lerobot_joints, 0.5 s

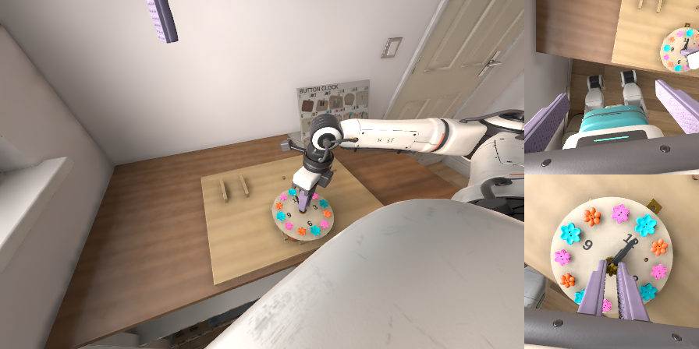R joints 41 84 -49 130 -99 87 32, 319 -354 89, 0 0 -100, 21 -98 0, 16. L joints 150 -3 -103 55 -31 112 -117, 340 -29 531, 0 0 -100, 0 -100 0, 128. Torso joints 330. Base. Camera 136 -49 542, 57 -43 -70, -60 -80 0
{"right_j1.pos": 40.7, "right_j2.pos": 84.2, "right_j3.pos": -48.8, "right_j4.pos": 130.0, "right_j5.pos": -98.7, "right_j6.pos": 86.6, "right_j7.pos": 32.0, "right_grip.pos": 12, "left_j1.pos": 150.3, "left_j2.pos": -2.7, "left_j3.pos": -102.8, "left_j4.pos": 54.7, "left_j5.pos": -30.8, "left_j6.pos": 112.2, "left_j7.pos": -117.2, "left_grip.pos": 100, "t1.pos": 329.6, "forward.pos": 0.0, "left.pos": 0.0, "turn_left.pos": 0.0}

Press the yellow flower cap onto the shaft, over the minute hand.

{"right_j1.pos": 39.8, "right_j2.pos": 83.8, "right_j3.pos": -49.5, "right_j4.pos": 129.4, "right_j5.pos": -99.9, "right_j6.pos": 85.7, "right_j7.pos": 31.9, "right_grip.pos": 7, "left_j1.pos": 150.2, "left_j2.pos": -3.1, "left_j3.pos": -102.9, "left_j4.pos": 54.2, "left_j5.pos": -30.8, "left_j6.pos": 112.4, "left_j7.pos": -117.4, "left_grip.pos": 100, "t1.pos": 329.3, "forward.pos": -0.2, "left.pos": 0.0, "turn_left.pos": 0.0}
